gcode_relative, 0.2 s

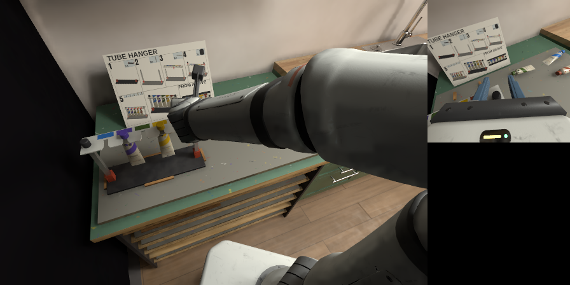R 439 333 260, 83 25 -50, 25 -97 -7, 41. Base. Head 14 49. Camera -1 169 623, 64 16 -75, 24 -97 0

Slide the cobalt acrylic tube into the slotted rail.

G91 G1 X47.2 Y-31.6 Z-14.2 A-0.5 B5.4 C-8.8 S41.0
